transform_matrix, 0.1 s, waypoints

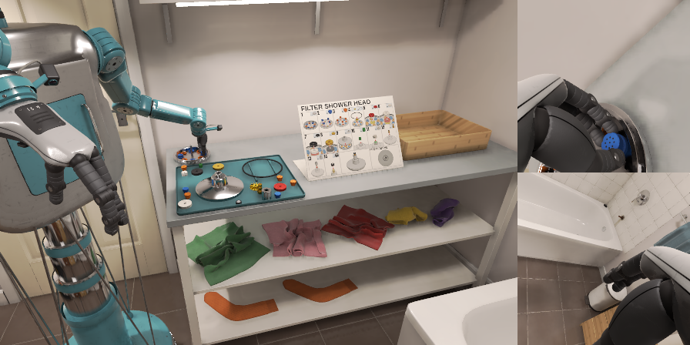R 524 -216 1228, 0 0 -100, 100 0 0, 96, tips 15 -12 123, 21 106 124, 4 106 125. L -23 701 822, 0 0 -100, 70 -71 0, 14, tips 15 -33 124, 23 -63 125, 5 -61 124. Base. Camera 898 -427 1465, -43 77 -47, 88 48 -3
right matrix: 0.000 1.000 -0.001 0.524 1.000 0.000 0.002 -0.216 0.002 -0.001 -1.000 1.228; gripper: 0.096; thumb: 0.015 -0.012 0.123; index: 0.021 0.106 0.124; middle: 0.004 0.106 0.125
left matrix: 0.712 0.702 -0.003 -0.023 0.702 -0.712 0.002 0.701 -0.001 -0.003 -1.000 0.822; gripper: 0.014; thumb: 0.015 -0.033 0.124; index: 0.023 -0.063 0.125; middle: 0.005 -0.061 0.124
base: 0.000 0.000 0.000

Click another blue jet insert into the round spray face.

right matrix: 0.000 1.000 0.000 0.524 1.000 0.000 0.000 -0.216 0.000 0.000 -1.000 1.228
left matrix: 0.709 0.705 -0.003 -0.023 0.705 -0.709 -0.001 0.700 -0.003 -0.002 -1.000 0.821; gripper: 0.001; thumb: 0.015 -0.032 0.124; index: 0.023 -0.064 0.125; middle: 0.005 -0.061 0.123
base: 0.000 0.000 -0.001
